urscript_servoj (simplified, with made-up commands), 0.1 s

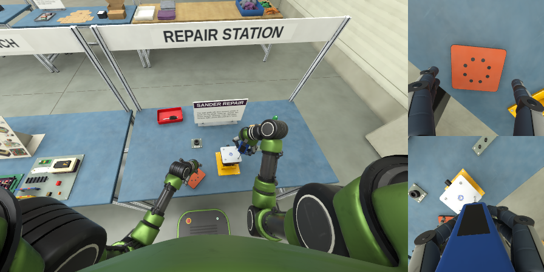R joints 11 -3 132 36 -107 133, 421 -228 279, -2 -2 -100, -60 -80 2, 35, tips 0 -27 144, 12 25 146, -12 25 146. L joints -27 -16 105 14 -52 158, 378 45 61, 0 0 -100, 72 -70 0, 126, tips 0 75 146, 12 -74 147, -12 -74 147. Torso joints 813. Base. Head -4 58. Camera 99 -4 944, 53 -4 -85, -7 -100 0
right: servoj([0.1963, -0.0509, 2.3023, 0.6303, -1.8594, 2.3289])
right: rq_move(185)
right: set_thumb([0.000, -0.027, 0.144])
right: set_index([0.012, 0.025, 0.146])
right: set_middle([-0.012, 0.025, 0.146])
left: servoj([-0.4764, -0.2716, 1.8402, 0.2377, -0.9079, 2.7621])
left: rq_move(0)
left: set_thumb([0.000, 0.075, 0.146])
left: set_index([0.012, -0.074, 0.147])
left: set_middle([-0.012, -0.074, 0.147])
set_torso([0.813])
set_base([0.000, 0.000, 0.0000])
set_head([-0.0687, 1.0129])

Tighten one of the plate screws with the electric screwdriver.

right: servoj([0.1967, -0.0569, 2.2921, 0.6286, -1.8491, 2.3207])
right: rq_move(215)
right: set_thumb([0.000, 0.015, 0.121])
right: set_index([0.012, -0.007, 0.132])
right: set_middle([-0.012, -0.006, 0.133])
left: servoj([-0.4764, -0.2704, 1.8404, 0.2373, -0.9098, 2.7627])
set_head([-0.0697, 1.0133])
